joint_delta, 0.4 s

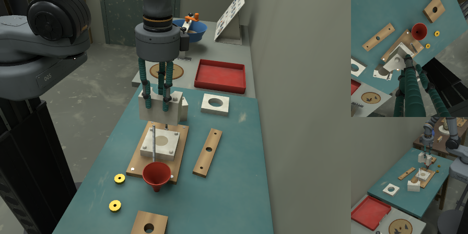R joints -2 -7 7 142 -10 35 -2, 436 41 244, 1 -1 -100, 5 -100 1, 38. Torso joints 864. Base. Camera 612 -463 628, -19 75 -63, 96 28 5

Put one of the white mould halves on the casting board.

R585353695541561230623490 B500500500
